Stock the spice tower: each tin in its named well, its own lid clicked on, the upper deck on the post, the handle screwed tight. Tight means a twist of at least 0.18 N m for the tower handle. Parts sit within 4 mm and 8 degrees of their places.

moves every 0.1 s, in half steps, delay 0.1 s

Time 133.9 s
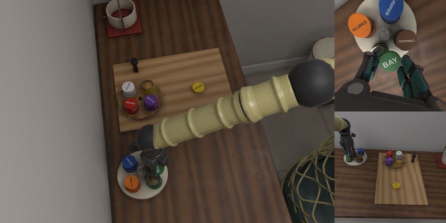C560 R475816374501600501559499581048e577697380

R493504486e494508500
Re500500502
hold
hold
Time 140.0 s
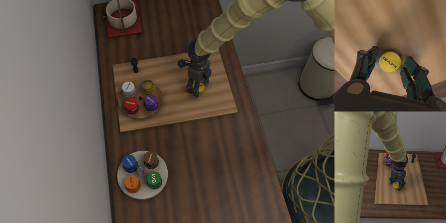C560 R518831472500600501559499581064e576672444

hold
hold
hold
R494490500e502498494
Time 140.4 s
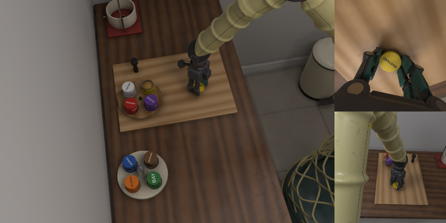C560 R518831472500600500559499581049e576672444

R482474499e507494488
R458462498e505496482
R430456499e493506480
R408456498e483516479
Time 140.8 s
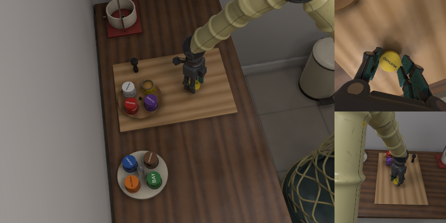C560 R509824472500600501559499581049e576672441

R400460497e477524485
R398464497e470530489
R400464497e468532493
R400468497e464536496
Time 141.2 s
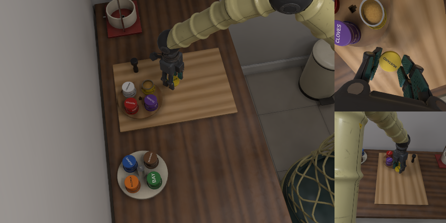C560 R487815472501600500559499581049e570678438

R398476497e460544500
R410490498500502502500e460546504
R434508499e466542504
R462512498e478528505
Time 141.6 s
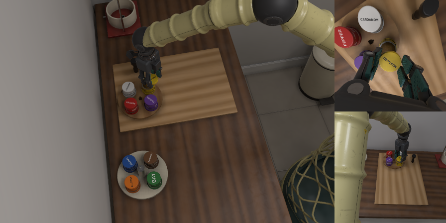C560 R467813471501600500559499580049e561688438

R486506499e492510504
hold
hold
R502500498
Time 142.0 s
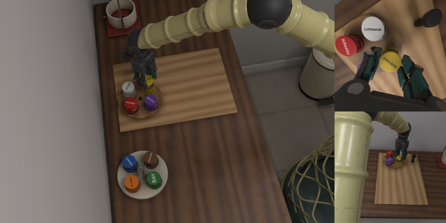C560 R466814471500600500559500581049e560689438

hold
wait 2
R502498498
hold
hold
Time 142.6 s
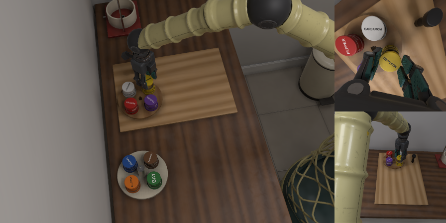C560 R466814471500600500559500580049e560689438

hold
R502512500
R504524502
R502528502
R502526500
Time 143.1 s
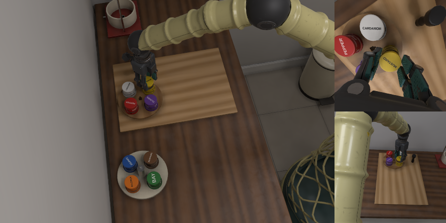C560 R466817471500600500559499580049e559690438

R502522498
R502518498
R500518498
R500516498
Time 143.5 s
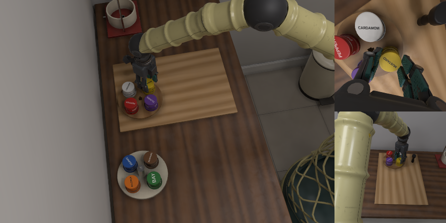C560 R466820471500600501559500580049e558692439

R500508498
R502502498
R502500498
hold
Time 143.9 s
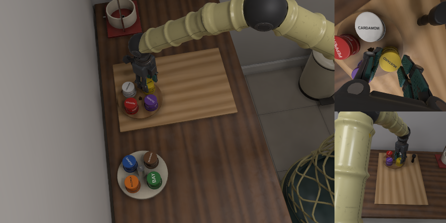C560 R466820471500600501559500580049e558692439

hold
R500500498500500500519
hold
hold
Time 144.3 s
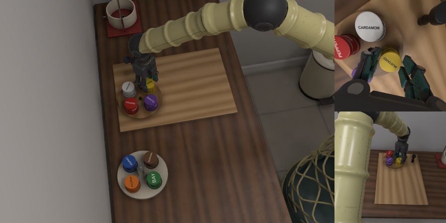C560 R466820471500600501559499580068e558692439

R502498500
R502502500
R500512498
R500524498500498500500
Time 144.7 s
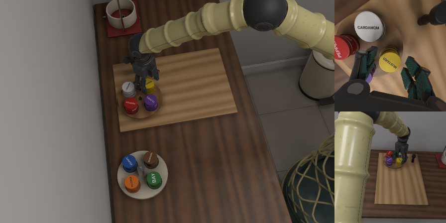C560 R466821471500600500559500580068e558692439

R500532498
R502534500
R502528500
R502516500
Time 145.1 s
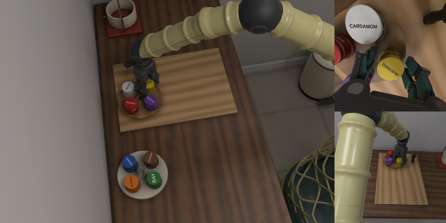C560 R466829471500600500559499581068e555696439

hold
hold
R500498498
R500500498
R500500500500500500460
